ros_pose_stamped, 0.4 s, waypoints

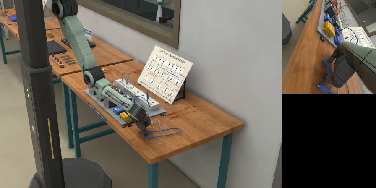R 344 -422 8, 37 -8 -92, 40 91 8, 8, tips 23 37 128, 24 74 130, 8 52 88, -13 49 79. Base. Camera -577 -1845 1078, 48 76 -44, 85 -53 1
pose: {position: {x: 0.3442, y: -0.4217, z: 0.0077}, orientation: {x: 0.207, y: 0.959, z: 0.000, w: 0.194}}
gripper: {position: 0.0076}
thumb: {thumb_x: 0.0226, thumb_y: 0.0367, thumb_z: 0.1278}
index: {index_x: 0.0239, index_y: 0.0744, index_z: 0.1297}
middle: {middle_x: 0.0081, middle_y: 0.0524, middle_z: 0.0883}
ring: {ring_x: -0.0133, ring_y: 0.0486, ring_z: 0.0789}
base: {forward: 0.0000, left: 0.0000, turn_left: 0.000}

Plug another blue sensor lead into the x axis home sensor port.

pose: {position: {x: 0.3442, y: -0.4217, z: -0.0003}, orientation: {x: 0.207, y: 0.959, z: -0.001, w: 0.194}}
gripper: {position: 0.0084}
thumb: {thumb_x: 0.0223, thumb_y: 0.0366, thumb_z: 0.1281}
index: {index_x: 0.0236, index_y: 0.0764, index_z: 0.1302}
middle: {middle_x: 0.0081, middle_y: 0.0531, middle_z: 0.0896}
ring: {ring_x: -0.0133, ring_y: 0.0486, ring_z: 0.0791}
base: {forward: -0.0004, left: 0.0000, turn_left: 0.001}
